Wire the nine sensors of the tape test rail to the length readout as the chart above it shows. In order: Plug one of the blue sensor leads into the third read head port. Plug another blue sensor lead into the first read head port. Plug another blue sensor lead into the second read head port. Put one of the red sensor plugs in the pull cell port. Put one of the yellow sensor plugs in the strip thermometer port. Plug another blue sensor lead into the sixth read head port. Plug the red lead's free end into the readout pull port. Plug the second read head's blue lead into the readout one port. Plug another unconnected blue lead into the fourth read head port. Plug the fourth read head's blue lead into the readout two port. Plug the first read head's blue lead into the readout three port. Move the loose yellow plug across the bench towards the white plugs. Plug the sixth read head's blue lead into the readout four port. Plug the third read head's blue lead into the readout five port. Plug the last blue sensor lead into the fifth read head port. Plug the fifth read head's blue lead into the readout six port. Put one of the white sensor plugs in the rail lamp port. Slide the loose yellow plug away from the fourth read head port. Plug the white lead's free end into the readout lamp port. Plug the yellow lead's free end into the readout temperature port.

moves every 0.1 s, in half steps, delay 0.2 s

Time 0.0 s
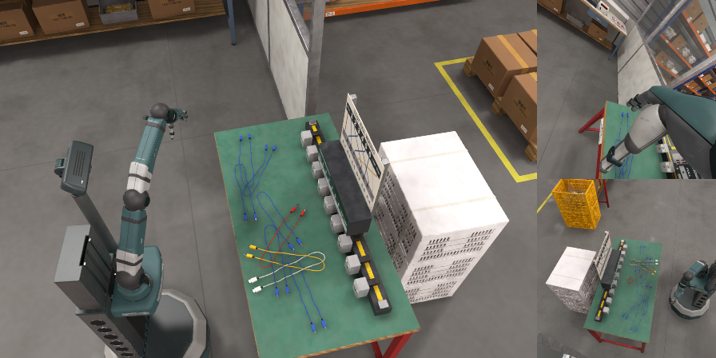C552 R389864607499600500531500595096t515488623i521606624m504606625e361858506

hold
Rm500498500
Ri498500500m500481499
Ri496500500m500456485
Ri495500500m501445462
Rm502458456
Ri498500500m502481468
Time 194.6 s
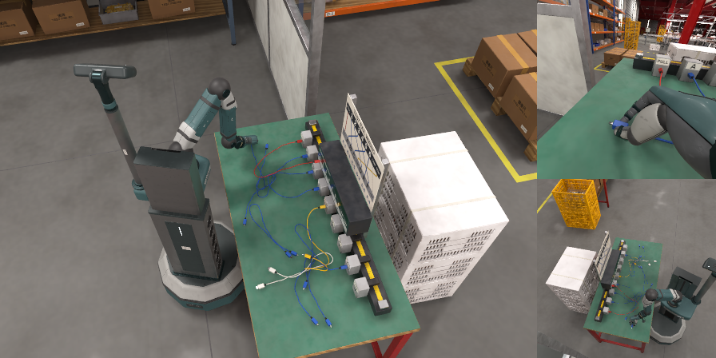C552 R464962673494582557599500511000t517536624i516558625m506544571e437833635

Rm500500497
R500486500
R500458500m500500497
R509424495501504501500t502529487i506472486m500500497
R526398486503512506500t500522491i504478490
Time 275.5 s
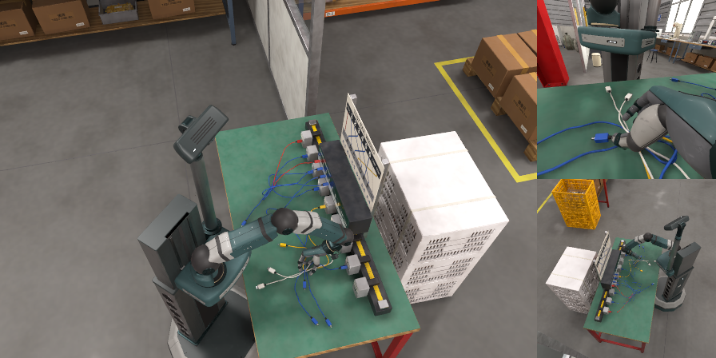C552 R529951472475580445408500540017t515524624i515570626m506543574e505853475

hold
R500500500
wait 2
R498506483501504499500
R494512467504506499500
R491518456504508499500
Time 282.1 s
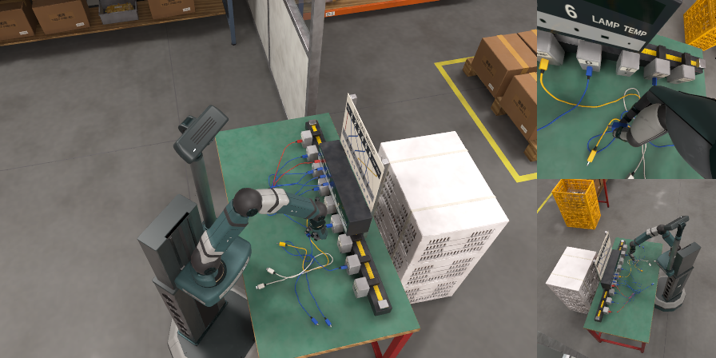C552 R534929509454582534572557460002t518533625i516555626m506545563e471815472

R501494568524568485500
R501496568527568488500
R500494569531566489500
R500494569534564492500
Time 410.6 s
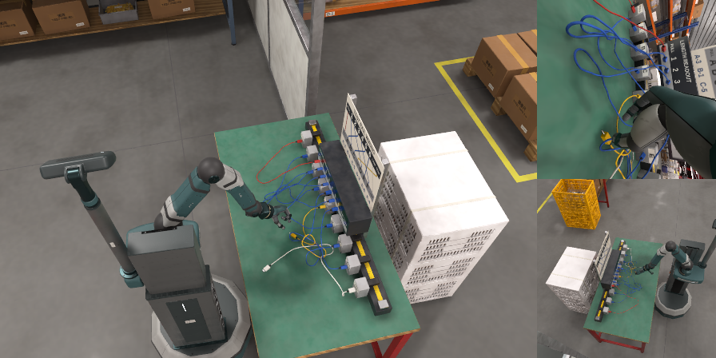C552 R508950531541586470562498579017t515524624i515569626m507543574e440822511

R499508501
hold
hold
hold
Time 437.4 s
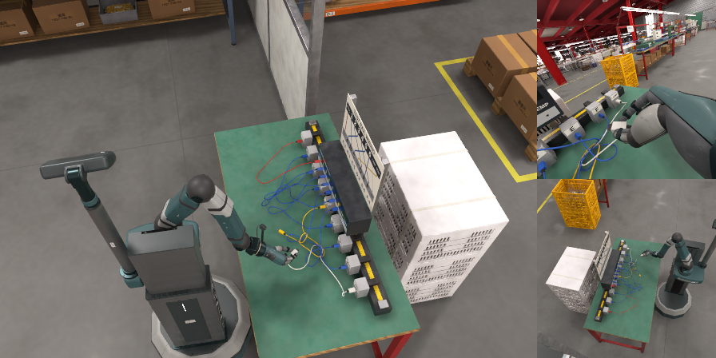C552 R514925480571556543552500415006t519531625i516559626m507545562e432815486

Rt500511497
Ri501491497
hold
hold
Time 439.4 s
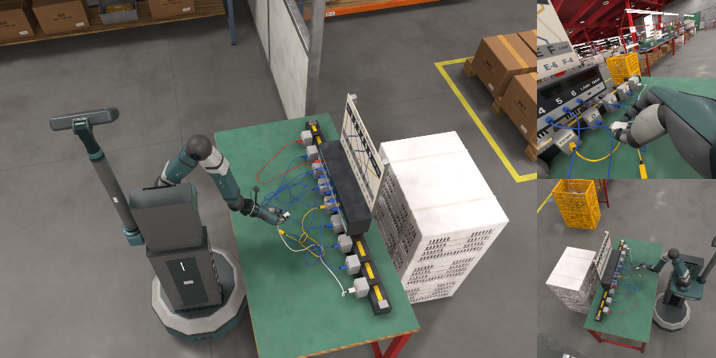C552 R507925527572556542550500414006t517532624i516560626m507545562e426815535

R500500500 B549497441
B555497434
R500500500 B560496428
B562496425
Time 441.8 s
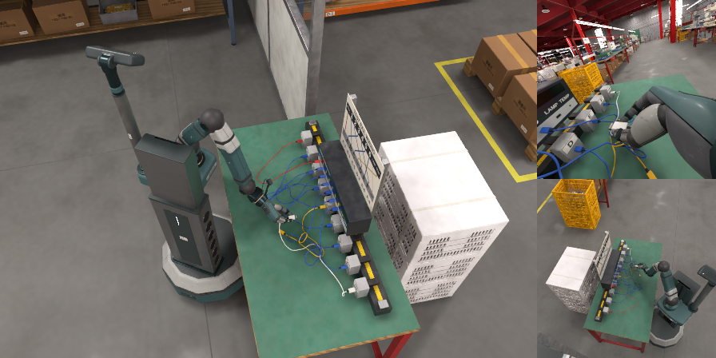C552 R522924523582557511511503401005t516532624i516559626m507545562e437819572

R612494484504492502500t501520494i503481493
R609500490503492503500t502521493i504479492
R606506495501492501500i504478491
R586512500501492501500
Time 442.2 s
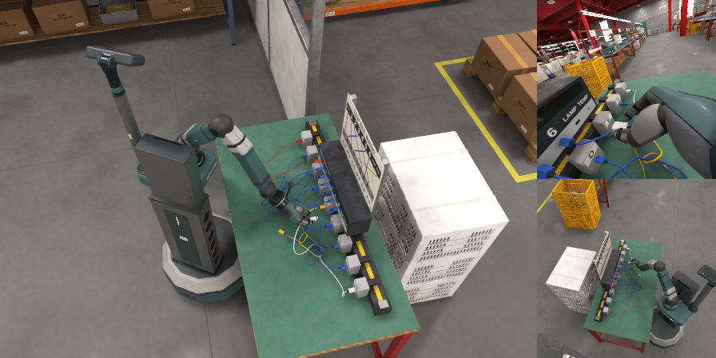C552 R542923521580558517516507402005t516533624i516560626m507545562e446826570

R559512504500494500500
R535508505
R521504505t501519493i503480492
R511504503t500513496i502486495
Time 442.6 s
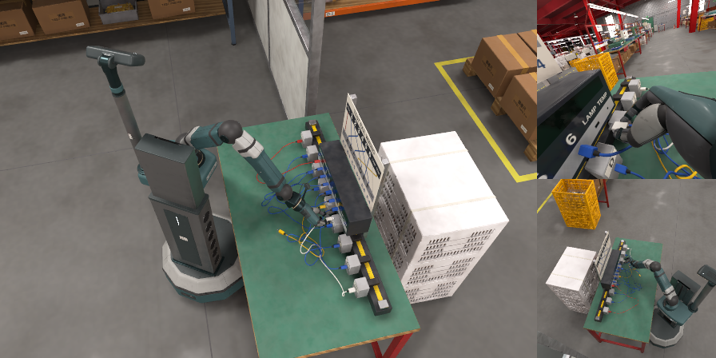C552 R557926522579558521521507402005t516533624i516559626m507545562e453833570

R506502500500500500500t500509497i502489497
hold
hold
hold
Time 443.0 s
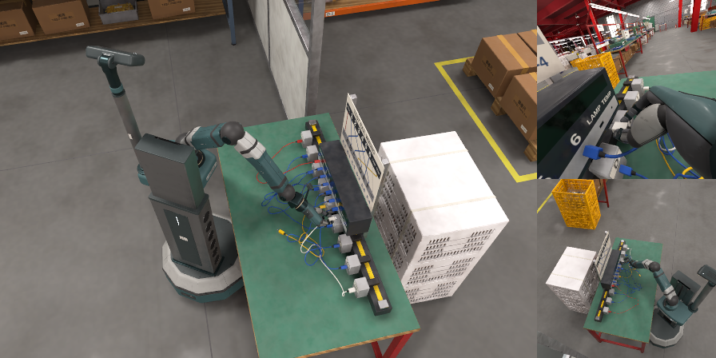C552 R558926522579558521521508402006t516532624i516560626m507545562e454834569

hold
R508498500
R516496502500498500500t501509498i501491497
R516498502i501492497m500500501
R510498502t501508498
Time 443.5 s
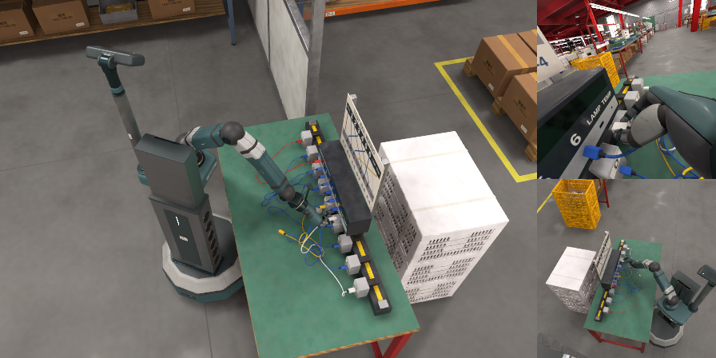C552 R559926522579558522521508403006t516531624i516559626m507545562e455835570

R506498500i501493498
Rm500500501
hold
R500500500t500507498m500500501
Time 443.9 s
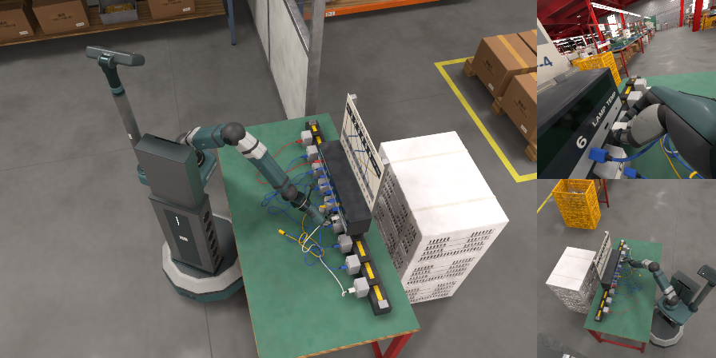C552 R561926523578558522522508403006t516531624i516560626m507545563e455835570

hold
hold
R507500502m500500501
R513500505499498499500
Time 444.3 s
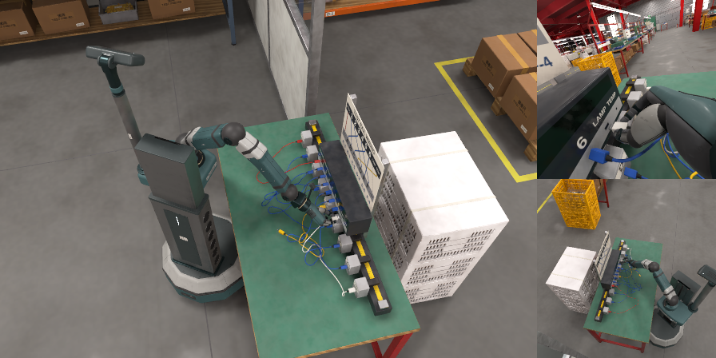C552 R561926523578558522522508403006t516531624i515560626m507545564e455836570

R513500505
R507500502
R504498499
R506500497
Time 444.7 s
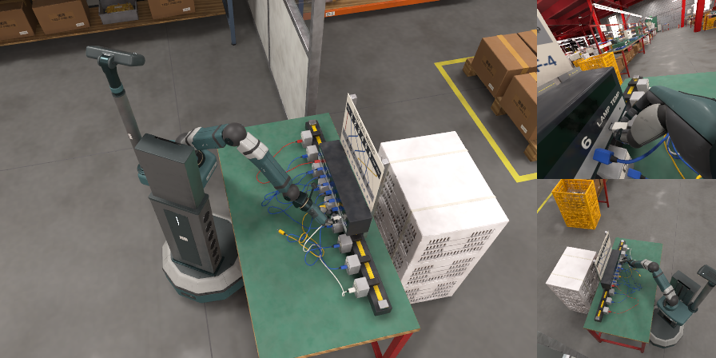C552 R563926523579558523523507403006t515532624i515560626m507545565e456837570

hold
R506502500t502509498i502490497
Rt503510498i502489497m500500499
R506502503t503511497i502488496
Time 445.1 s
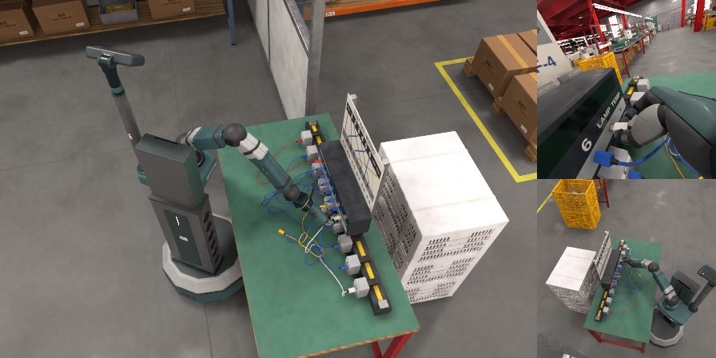C552 R564926523579558523523507403006t514532624i516560626m507545565e457837570

Rt503512497i502486496
R506502503t503513496i502485495m500500499
hold
Rt504513496
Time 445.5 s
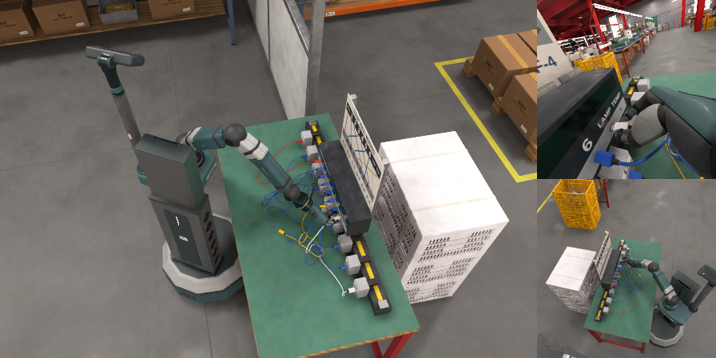C552 R564926523579558523523507403005t514533624i515560626m507545563e457837570

hold
hold
R504502504t504519493i504478491
R506502506500498500500t505524491i505473488
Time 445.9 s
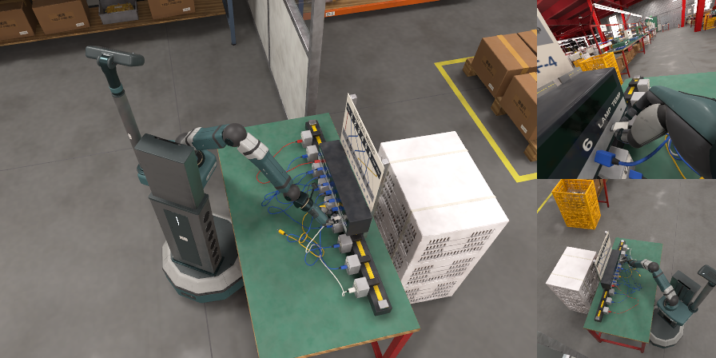C552 R564926523579558523523507403005t515533624i515560626m507545563e457837570

R508504506
R511504506t505524491
R514504509
R517504509
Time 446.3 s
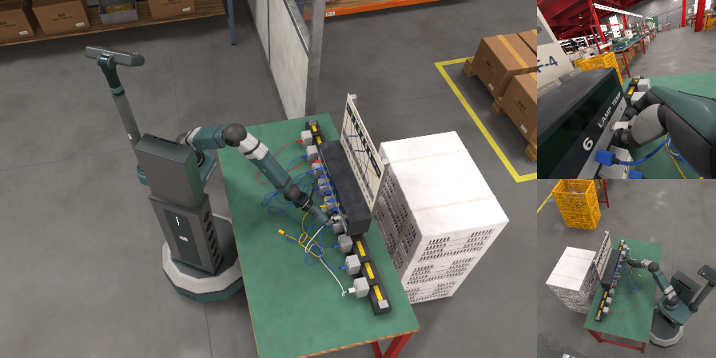C552 R564926523578558523523507403004t515534624i516560626m507545563e457837570

R518506510
R521506510500498500500t504523491i505472487
hold
hold
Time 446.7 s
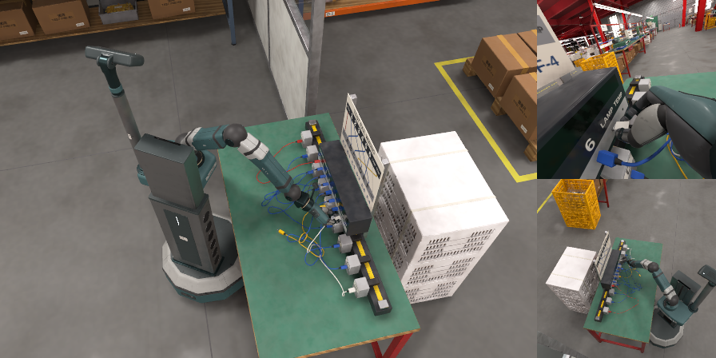C552 R565926524578558523524507403003t512535623i515561626m507545563e457838570

hold
R511504509
hold
hold
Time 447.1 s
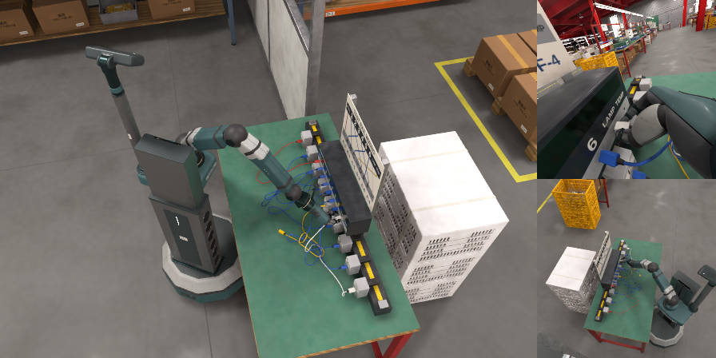C552 R566926524578557523524507403003t513534624i515560626m507545563e458838570

R506502506t502512496i502486495
R501500501t499500500i500499500
Rt500498500i500502500
Rt500496500i500504500
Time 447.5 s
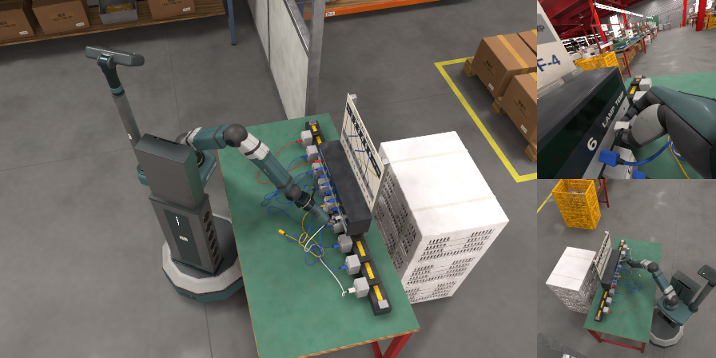C552 R566926524578558523524507403005t513533624i515561626m507545563e457838570

Rt501492500i500508499m500500502
R497498500500500500500t502492500i500508499m500500504
R485488495500502500500t502495500i500505499m500499504
R470476492500504500500i500501500m499500506
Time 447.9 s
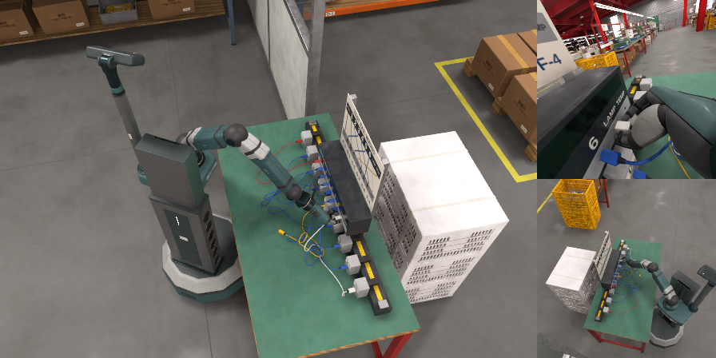C552 R566926524578558523524507403017t514525624i515570625m507545566e457838570

R456462489501504501500m499500506
R451450489500506500500m499500506
R455452491500504500500i500499500m500499504
R463460494500504500500m500500502
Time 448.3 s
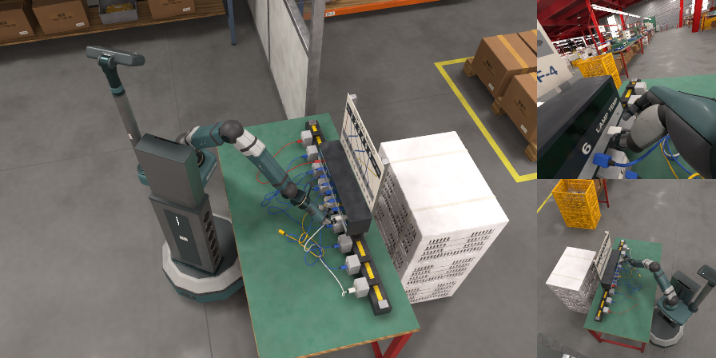C552 R558918522579558521520507402018t515524624i515570625m506544572e451830571

R476472495m500500501
R483482497
R490490498
R496494498501500501500
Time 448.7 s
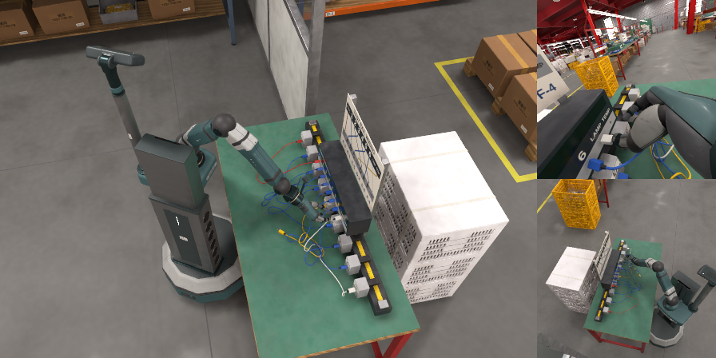C552 R552912520580558519518507402017t515524624i515570625m506543574e446825572

hold
R500500500500500500500
hold
hold
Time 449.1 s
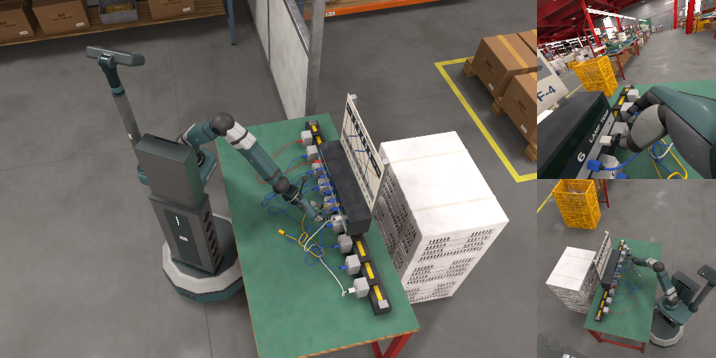C552 R551911520579558519518507402017t515524624i515570625m506543574e445824573

hold
R495500527491490508500
R488502556484480518500
R481500587477468525500
R478500610470458529500
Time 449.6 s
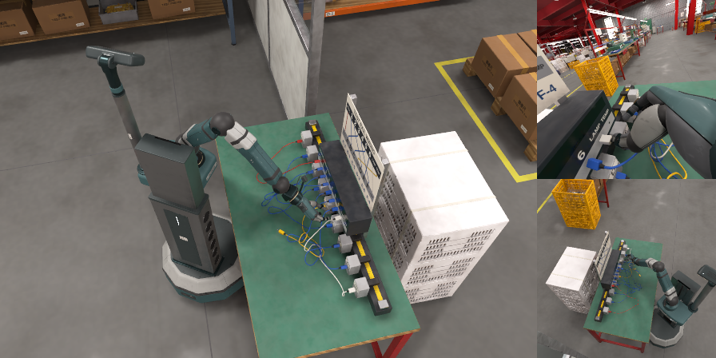C552 R550912524576562520523504403017t515524624i515570625m506543574e444822575

R478498621465452533500
R479498625465448533500
R480496624465448530500
R480496624467446529500
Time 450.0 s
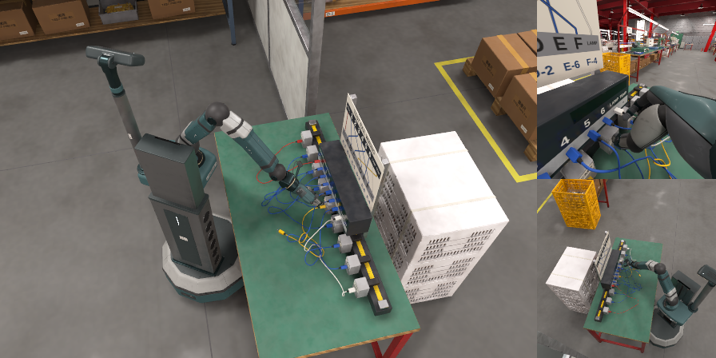C552 R544912546554581523551490414017t515524624i515570625m506543574e438815584

R480496624467444526500
R480498624467444523500
R479498623468442522500
R481500621468442522500
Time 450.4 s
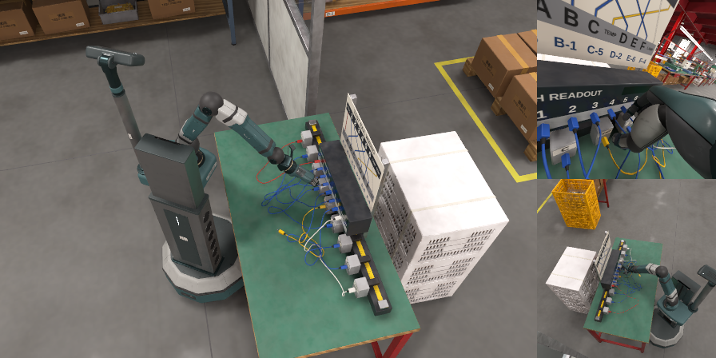C552 R538912570529594517582485444017t515524624i515570625m506543574e432811593

R479508620468440519500
R479518620469440516500
R479540614470442515500
R481562607474446514500
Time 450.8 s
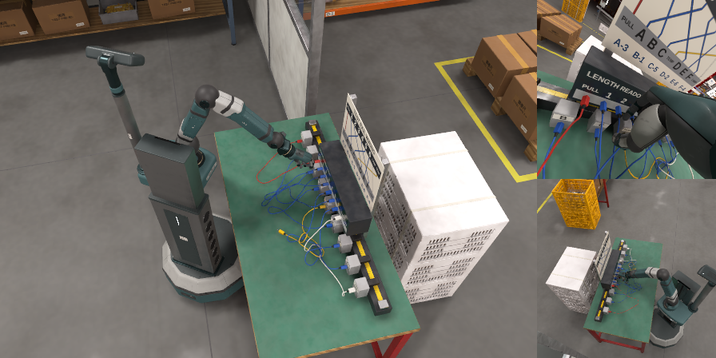C552 R531914595511599500599489492017t515524624i515570625m506543574e429809599

R484572587479454509500
R489566566484466507500
R491550548490478504500
R494532531494486503500
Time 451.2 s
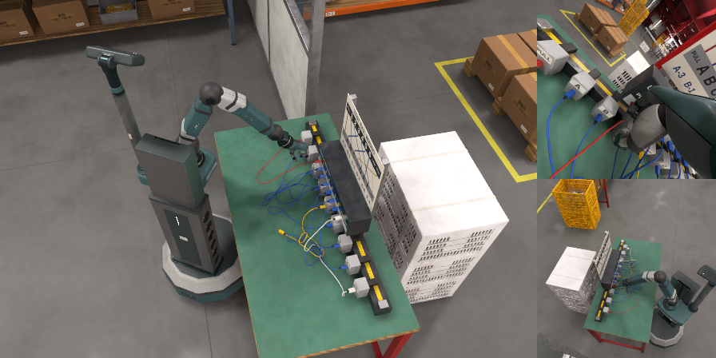C552 R527927612506599485597498526017t515524624i515570625m506543574e436812604

R495518518
R498508510500496500500
hold
hold
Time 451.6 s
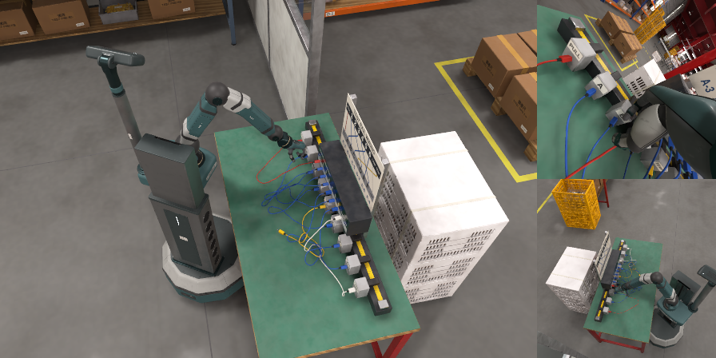C552 R526932616506598483595500532017t515524624i515570625m506543574e439814606

R500500503500500500500
hold
R500500500
hold
